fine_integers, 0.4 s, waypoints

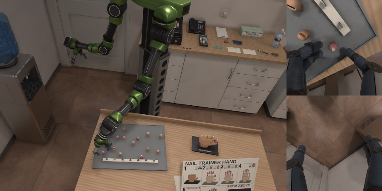R 248 -611 863, 0 0 -100, 100 0 0, 126, tips 0 -75 146, 12 74 147, -12 74 147. L 677 347 910, 0 0 -100, 100 -2 0, 48, tips 0 33 146, 12 -32 146, -12 -32 147. Base. Camera 1063 1015 2182, -52 -48 -71, -72 69 6
24824,-61138,86349,-22196,-22197,7,12610,0,-7484,14559,1152,7362,14675,-1151,7362,14675,67743,34736,90953,-22392,-22025,23,4840,0,3315,14565,1151,-3244,14625,-1151,-3226,14652,0,0,0

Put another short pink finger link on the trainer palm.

24827,-61116,86361,-22204,-22205,2,12610,0,-7483,14560,1151,7360,14675,-1152,7360,14675,67634,34748,89092,-22371,-22085,-20,1490,0,1614,14569,1151,-1470,14629,-1152,-1403,14657,4,-9,-1
